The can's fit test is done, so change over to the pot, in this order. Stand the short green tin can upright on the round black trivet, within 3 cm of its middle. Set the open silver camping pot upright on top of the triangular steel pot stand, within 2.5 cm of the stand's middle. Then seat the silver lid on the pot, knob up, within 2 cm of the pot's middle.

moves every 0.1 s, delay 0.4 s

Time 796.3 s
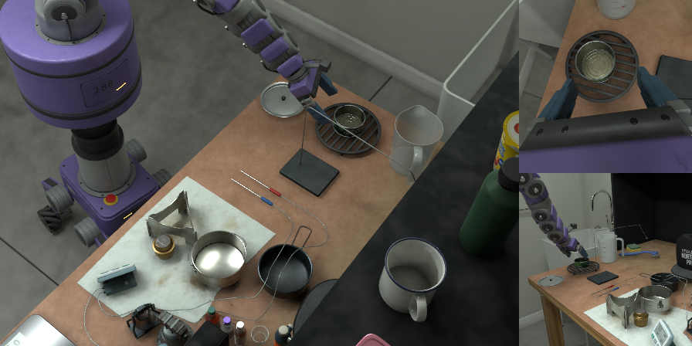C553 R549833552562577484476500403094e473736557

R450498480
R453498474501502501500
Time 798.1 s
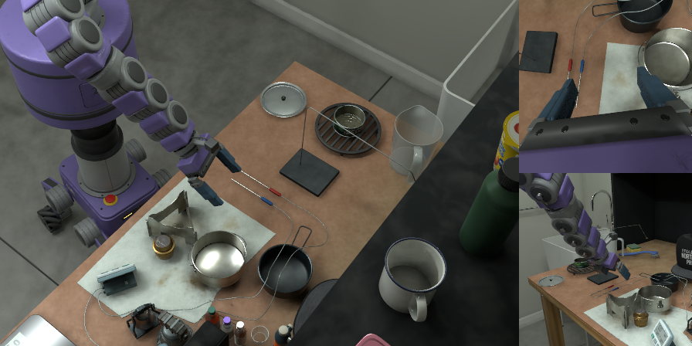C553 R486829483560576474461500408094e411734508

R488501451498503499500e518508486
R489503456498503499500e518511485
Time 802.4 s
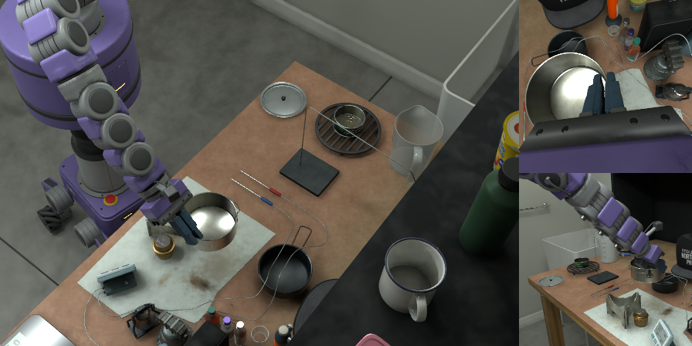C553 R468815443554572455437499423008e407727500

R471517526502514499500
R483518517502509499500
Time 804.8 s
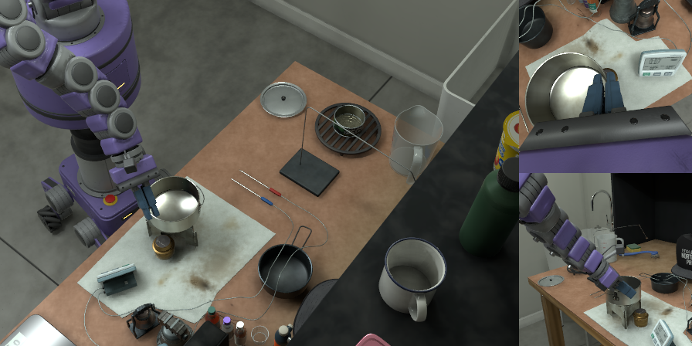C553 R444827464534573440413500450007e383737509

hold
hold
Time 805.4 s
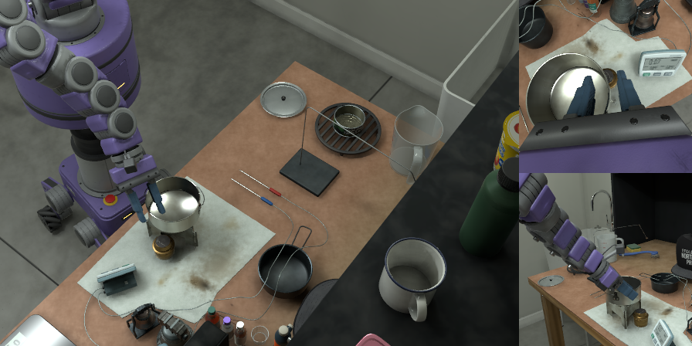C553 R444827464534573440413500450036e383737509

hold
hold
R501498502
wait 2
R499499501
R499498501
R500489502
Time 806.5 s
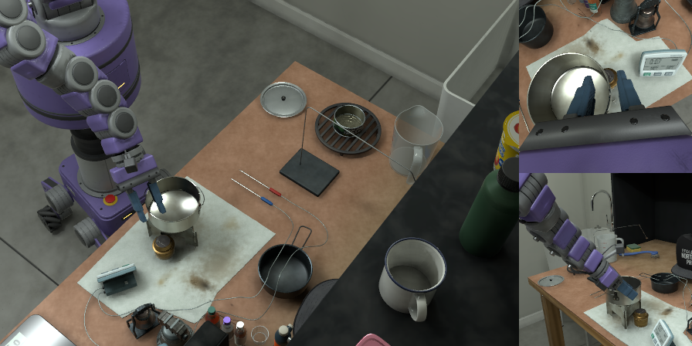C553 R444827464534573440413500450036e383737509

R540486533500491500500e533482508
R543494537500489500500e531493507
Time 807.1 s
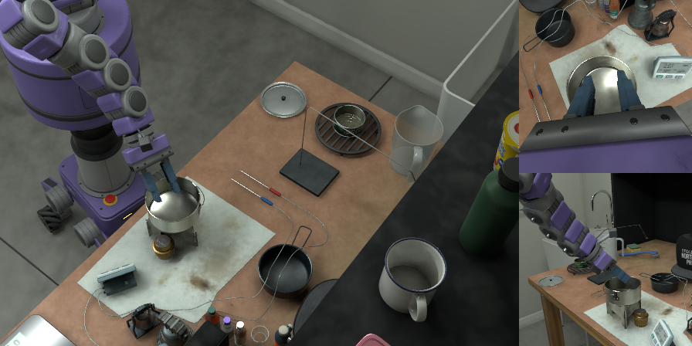C553 R455817473539572443418500443036e393725513

R540505541500489500500e532506510
R537506542500489500500e531509510
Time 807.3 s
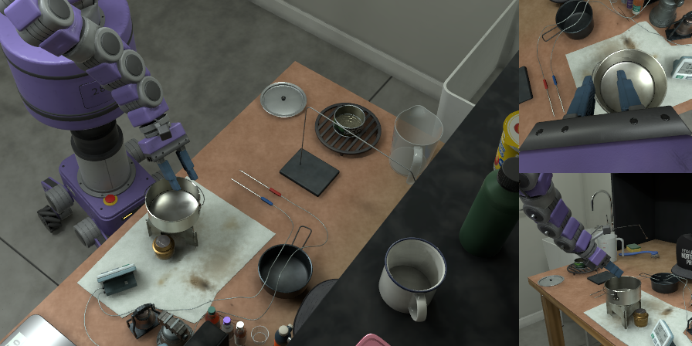C553 R465817481543573447423500436036e400725515

R535507544500489499500e530509512
R533507546500489499500e529511513
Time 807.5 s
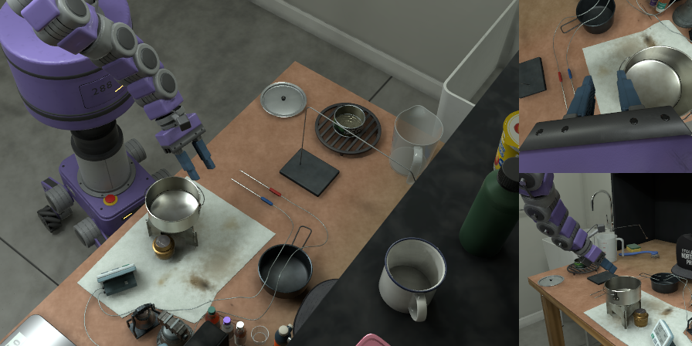C553 R475818490547573451428499430036e407725516

R531508547500489500500e529510515
R528508547500489500500e528511516
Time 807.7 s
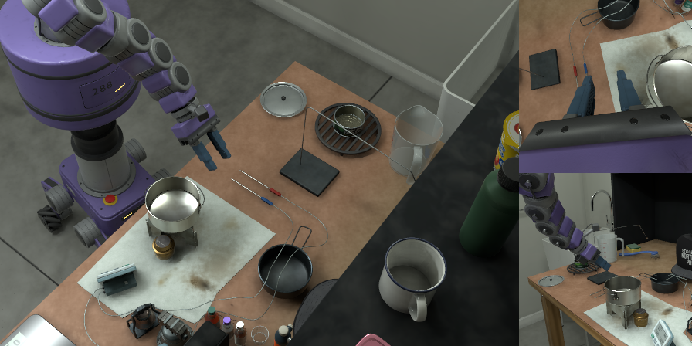C553 R484820498551573455434499425036e415727519

R525509549500489500500e527512517
R523510550500489500500e527514517
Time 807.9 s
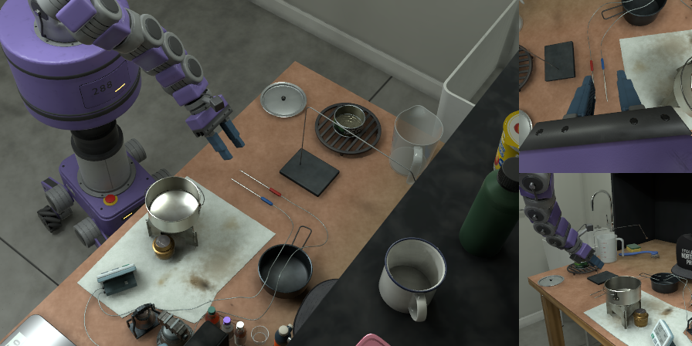C553 R492822508555573459441499419036e422729521

R520512551500489499500
R517513552501489499500
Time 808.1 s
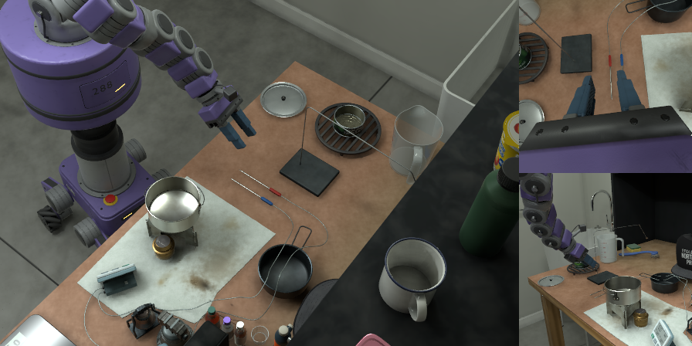C553 R499824518558573464448499415036e429731525

R516512552501489500500e527511522
R516512552500489500500e533506528
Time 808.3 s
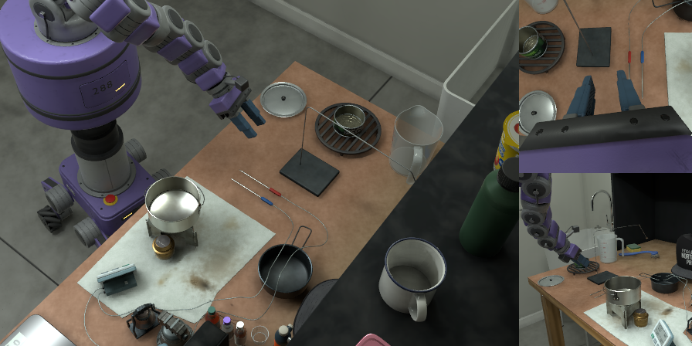C553 R505826529560573469455499411036e435733528

R515514552500489500500
R514516551501490500500
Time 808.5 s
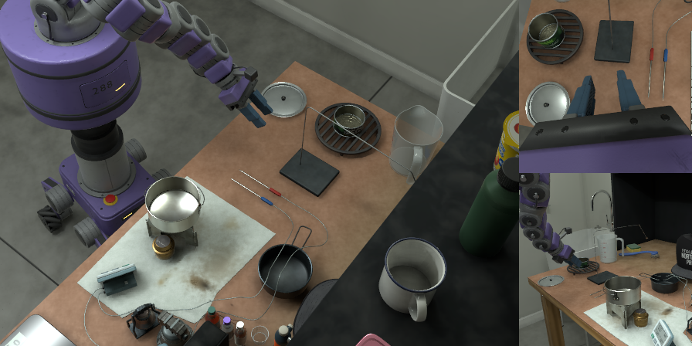C553 R510829540563573474463499407036e440737532

R511517545501491500500
R509516538500491500500
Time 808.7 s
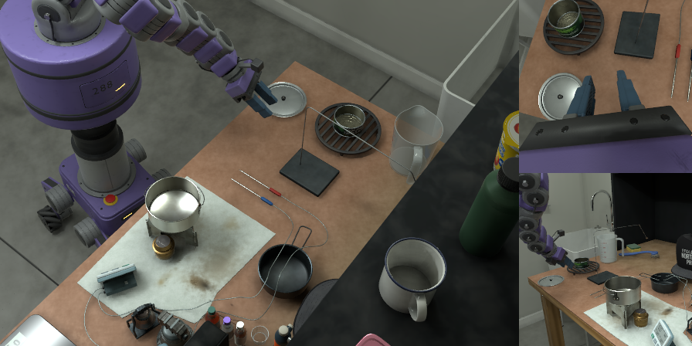C553 R514832552565574480471500404036e446740537

R505515525e520509521
R502513513500498499500e519506517
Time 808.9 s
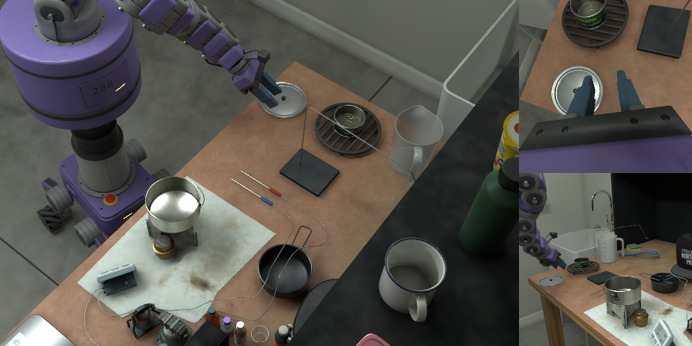C553 R518836563566574485479499402036e453742544

R500507505e510505509
R498501501
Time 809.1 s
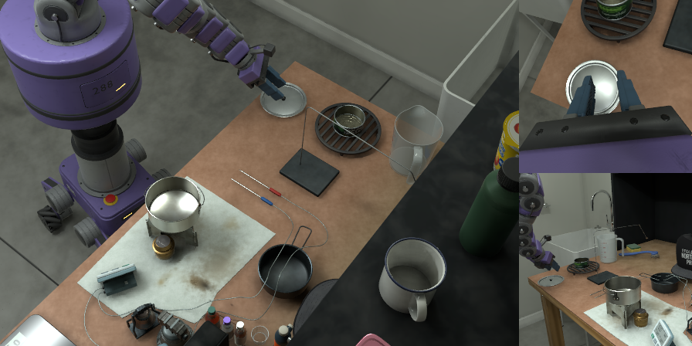C553 R521840574567574490486500401036e458746550

R498498500
hold
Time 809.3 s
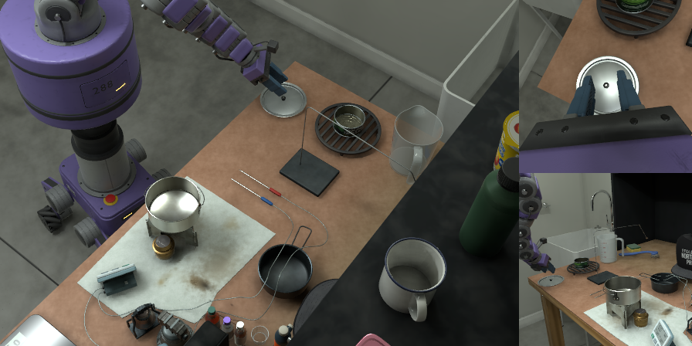C553 R523844580567574493490499400036e462749554

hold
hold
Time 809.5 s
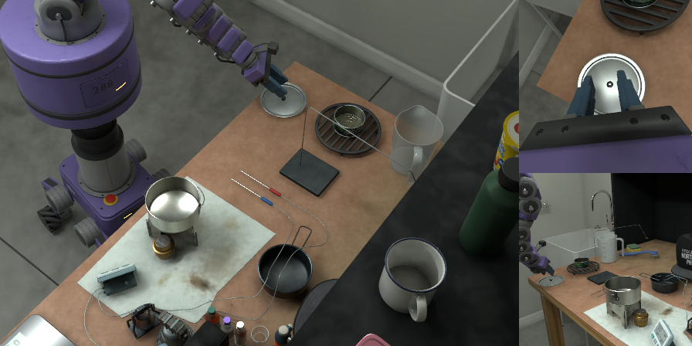C553 R523846581567574494491499400036e464750556

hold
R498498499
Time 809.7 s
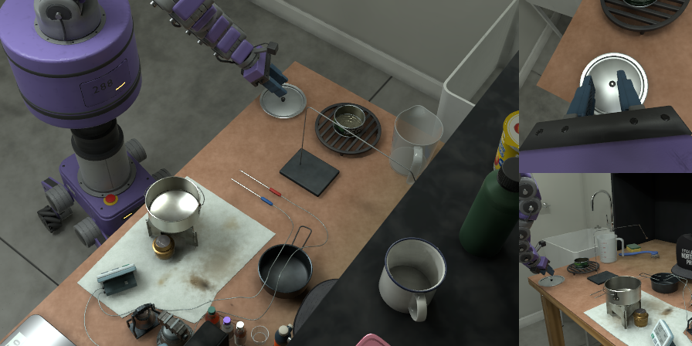C553 R523846581568573494491500400036e464750556

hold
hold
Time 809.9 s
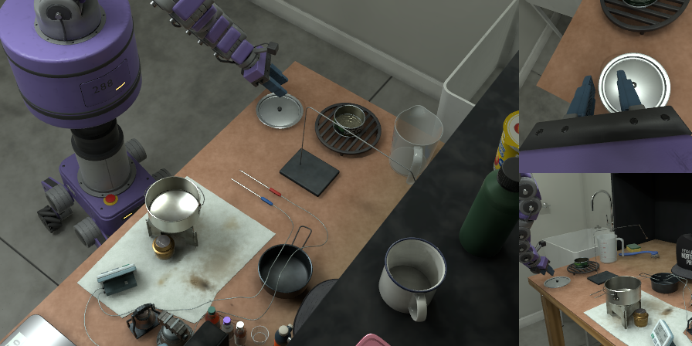C553 R523846581567574494491500400036e464750556

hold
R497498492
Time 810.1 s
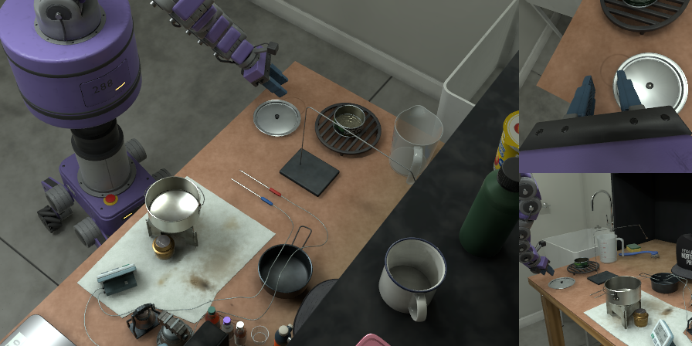C553 R523846581567574494491500400036e464750556

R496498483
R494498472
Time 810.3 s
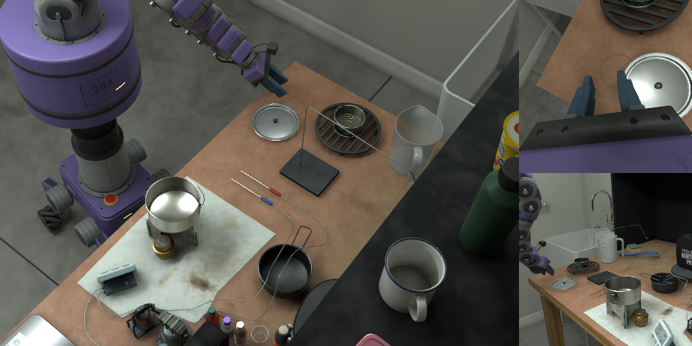C553 R523846581568573494491500400036e464750556

R493498465
R493499463
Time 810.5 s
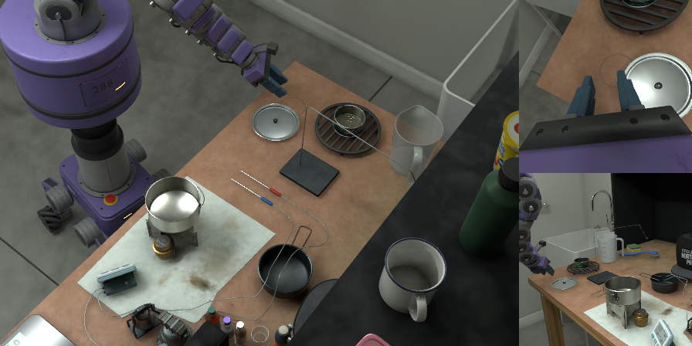C553 R523846580567574494491500400036e464750556

R494501467
R495507479e495506486
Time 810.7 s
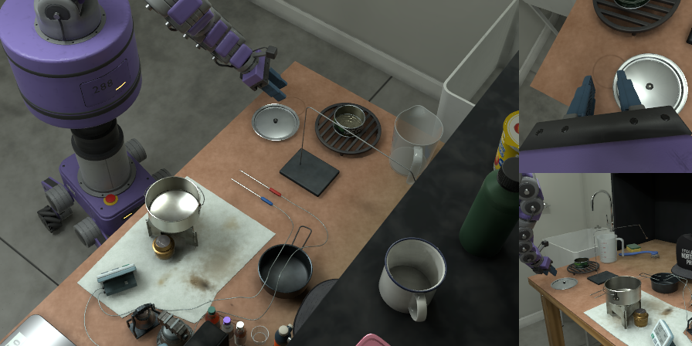C553 R522846576567574494491500400036e462750553

R497513489e503509496
R498514496500501500500e507511502
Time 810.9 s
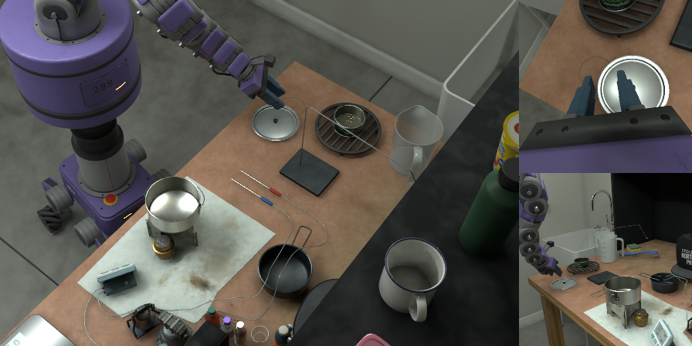C553 R520846567568573494491500400036e459750546

R498511499e508509504
R499505500500500500500e507502503
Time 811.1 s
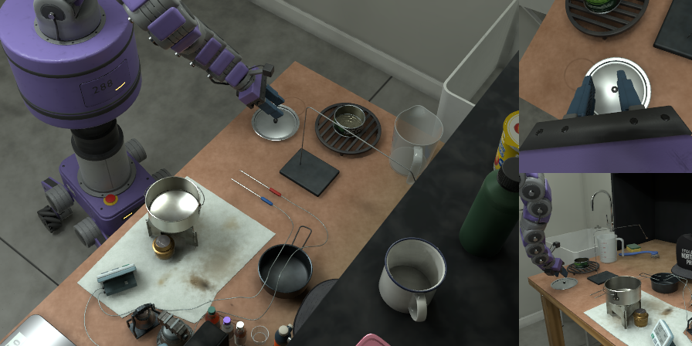C553 R519847561568573494491500400036e455751540

R499500499e503501501
hold
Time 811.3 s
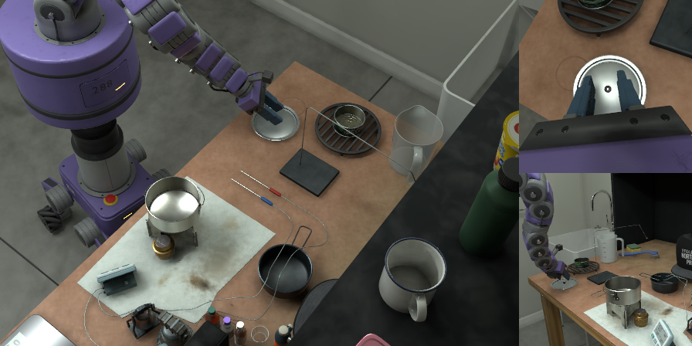C553 R519851559568573494491500400036e455753539

hold
R500499500500500500464
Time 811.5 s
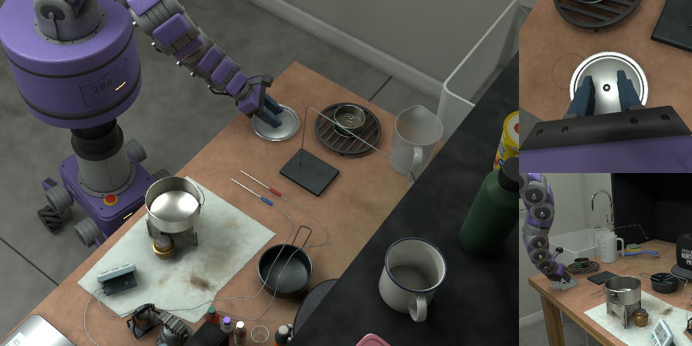C553 R519853559568574494490500400036e457755540

R500499501
hold
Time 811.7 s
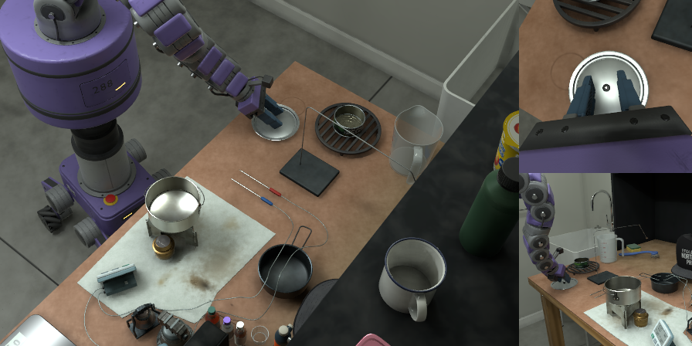C553 R519853559567574494491500400036e457755540

R499497500
R499488499
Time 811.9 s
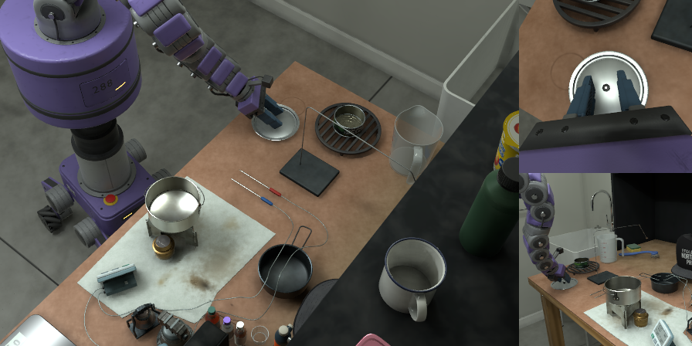C553 R519853559567574494491500400036e457755540

R498478498500501500500
R493468488500504500500
